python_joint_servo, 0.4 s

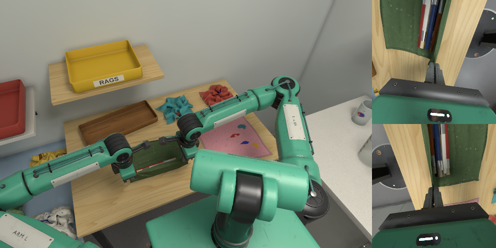R joints 99 31 -94 125 90 -83 4, 445 -58 101, 11 5 -99, 99 0 11, 3. L joints 101 48 -97 129 91 -82 -9, 451 160 97, 9 -6 -99, -100 0 -9, 3. Torso joints 621. Base. Camera -68 157 921, 61 -27 -74, -39 -92 1
right.servo_j([1.724, 0.544, -1.646, 2.179, 1.567, -1.452, 0.063])
right.gripper.move(0.003)
left.servo_j([1.757, 0.832, -1.701, 2.255, 1.588, -1.427, -0.154])
left.gripper.move(0.003)
torso.move(0.621)
base.move(0.000, 0.000, 0.000)

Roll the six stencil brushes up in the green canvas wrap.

right.servo_j([1.717, 0.543, -1.634, 2.106, 1.627, -1.465, -0.012])
right.gripper.move(0.004)
left.servo_j([1.767, 0.811, -1.710, 2.182, 1.651, -1.437, -0.213])
